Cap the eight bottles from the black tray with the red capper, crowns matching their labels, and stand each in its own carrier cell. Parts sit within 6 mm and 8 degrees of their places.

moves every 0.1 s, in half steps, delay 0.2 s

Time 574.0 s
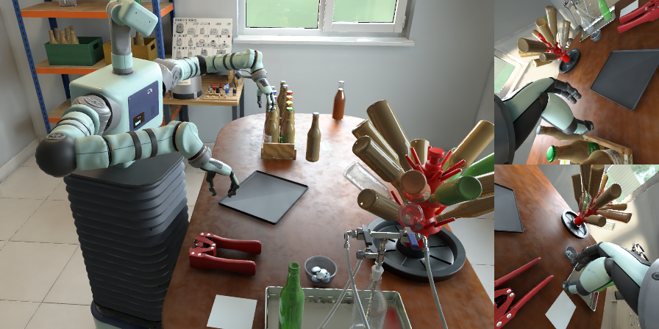C529 R484654490500600499600500502030t512518604i520561605m505561606e398603450 L520654650500600500437500577046t512490604i520431605m505431605e448627709

B485509471
B481513462
B476516454
B472518446
B469521439
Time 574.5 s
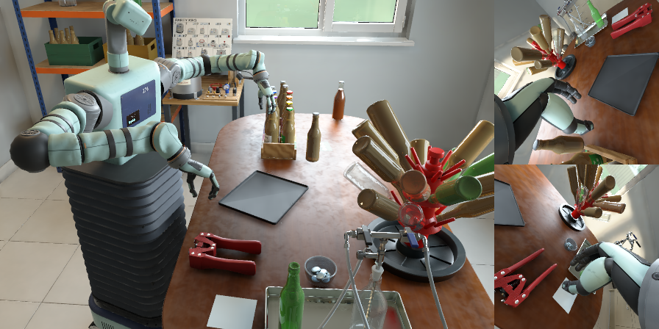C529 R468654488500600500600500492030t512518604i520561605m505561606e382603456 L520654643500600500445500584046t512490604i520431605m505431605e453627709

B466523433
B464525428
B462526424
B461527422
B461528421
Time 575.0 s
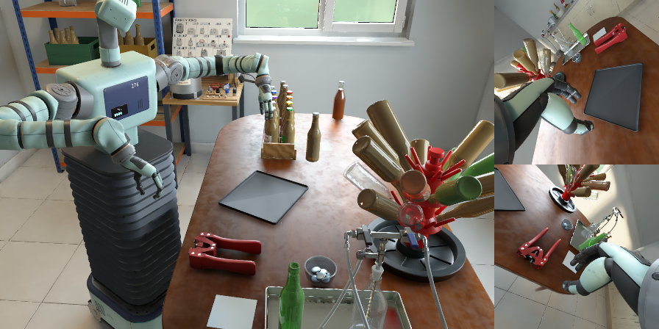C529 R430654491500600500594500467030t512518604i520561605m505561606e340603480 L519654628500600500468500595046t512490604i520431605m505431605e470627709

B461528420
B461527422
B462526425
B464525429
B467523434
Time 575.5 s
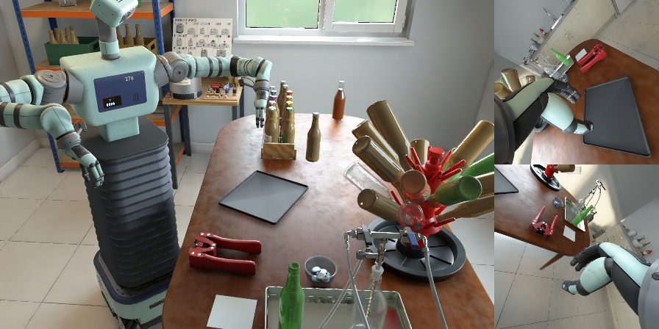C529 R386654507500600500580500440030t512518604i520561605m505561606e297603522 L512654611500600500497500600046t512490604i520431605m505431605e490626702

B470520440
B473517447
B477515455
B482512464
B487509474
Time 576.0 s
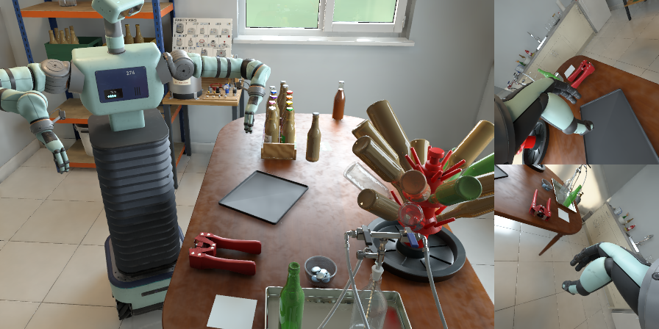C529 R357654527500600500564500423030t512518604i520561605m505561606e273604565 L504654600500600500521500598046t512490604i520431605m505431605e503626693

B491505483
hold
hold
hold
hold
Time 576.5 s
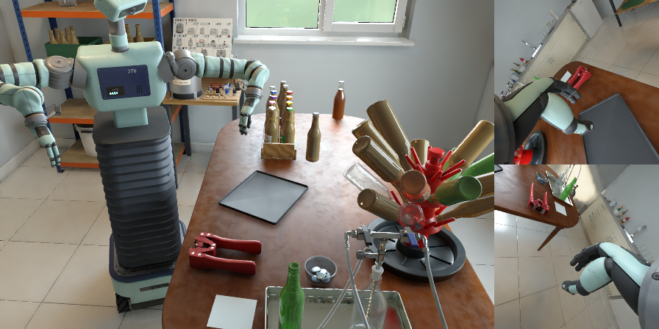C529 R349654535500600500559500419030t512518604i520561605m505561606e267604582 L501654596500600500528500596046t512490604i520431605m505431605e508626689

hold
hold
hold
hold
hold
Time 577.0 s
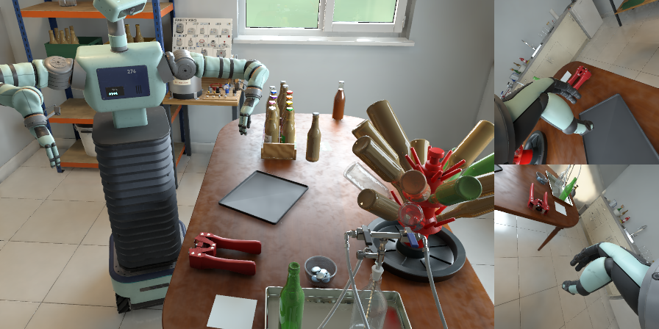C529 R349654535500600500559500419030t512518604i520561605m505561606e267603582 L501654596500600500528500596046t512490604i520431605m505431605e508627689

L492510497500490500500t500498500i500501500m500501500
L485526493500480500500t501493500i500503500m500503499
L479540491500472500500t500497500i500502500m500502500
L477548487500466500500t500495500i500507500m500507500
L474552485500464500500t500496500i500505500m500505500e500520487
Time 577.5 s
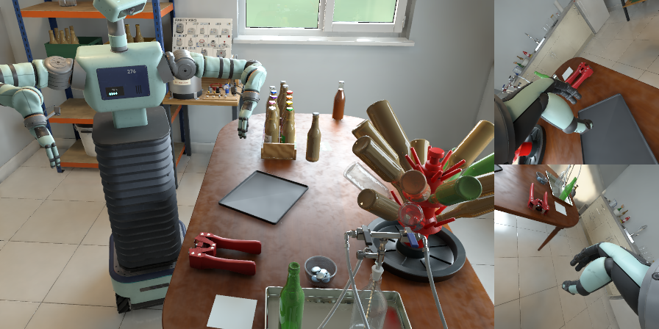C529 R349654534500600500559500419030t512518604i520561605m505561606e267603582 L499659595500600500517500598041t513487604i520433605m505433605e508627689

L474552485500464500500t500493500i500507500m500506500e499530482
L475552483498464499500t500490500i500505500m500505500e497536478
L477552484498464499500i500505500m500505500e494544472
L476552486500464500500t500497500i500505500m500505500e491554470
L476552486500464500500t500498500i500505500m500505500
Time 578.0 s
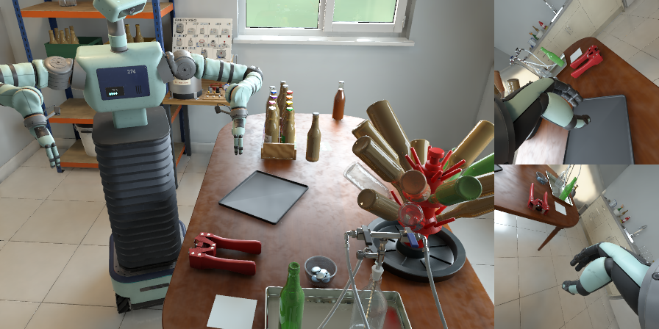C529 R349654534500600500559500419030t512518604i520561605m505561606e267603582 L492674590500600500483500599024t513478604i520442605m505441605e507633685

L474550485498462499500t500497499i499502499m500502499
L474552485498462499500t501489497i499505498m500505498
L476552486499464502500t500499500i500501500m500501500
L476552486499464502500t500495499i500503500m500503500
L474552485500464500500t501490496i499506498m500506498
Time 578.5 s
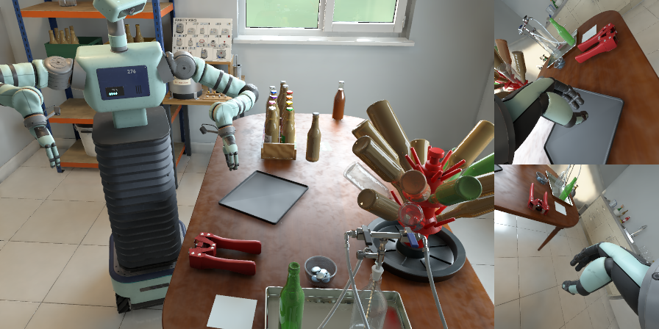C529 R349654534500600500559500419030t512518604i520561605m505561606e267603582 L485689586500600500450500587009t513470603i519448604m505448604e503649676

L474552485500464500500t500502500i500499500m500500501
L476552486500464500500t499507502i501497501m500497501
L476550486500464500500t499509503i501496502
L480542487500470500500
L485532490501478498500
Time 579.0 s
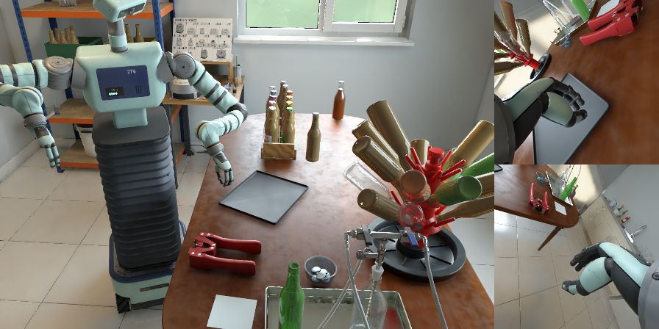C529 R349654534500600500559500419030t512518604i520561605m505561606e267603582 L479705581499600500424499564010t513471603i520448605m505448605e491667667

L491516498498488499500
L497502500498496499500
hold
L500498503
L500498503
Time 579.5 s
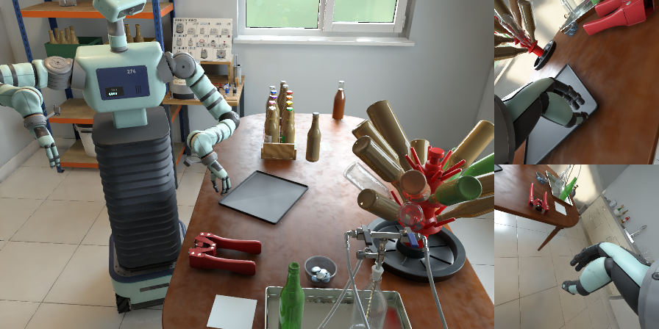C529 R349654534500600500559500419030t512518604i520561605m505561606e267603582 L476711579500600500415500553014t513474604i520447605m505447605e482674662

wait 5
L502498501
L503498500
hold
hold
hold
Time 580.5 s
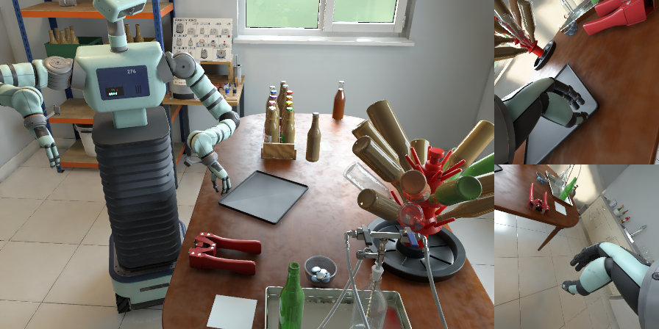C529 R349654534500600500559500419030t512518604i520561605m505561606e267603582 L476711579500600500415500553014t513474604i520447605m505447605e482674662

L500508503
L502518504
L502520504
L500520503
L500520503499498502500
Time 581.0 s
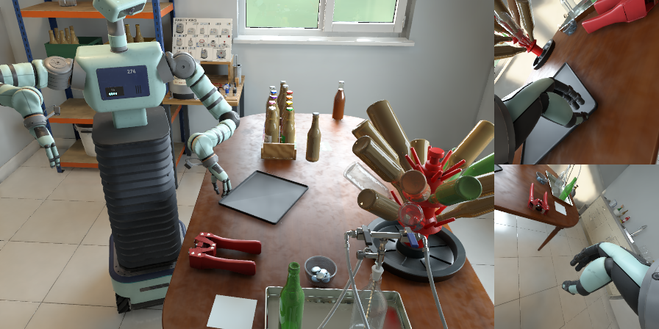C529 R349654534500600500559500419030t512518604i520561605m505561606e267603582 L477714579500600500415500553014t513474604i520447605m505447605e482674662

L499516502
L499508502
hold
hold
hold
